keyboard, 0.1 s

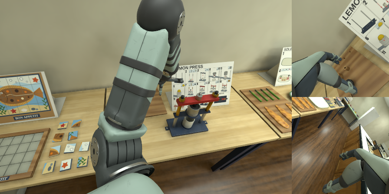R 447 371 -117, 0 100 0, 100 0 0, 81, tips 13 -8 103, 20 86 105, 5 88 106, -9 34 55. L 71 491 537, -1 100 0, 17 0 -99, 76, tips 12 5 105, 20 -84 105, 5 -83 105, -9 -34 55. Base. Head 65 46. Camera 1553, 0 72 69, 100 0 0

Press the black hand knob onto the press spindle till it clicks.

L> a17 f16 w3
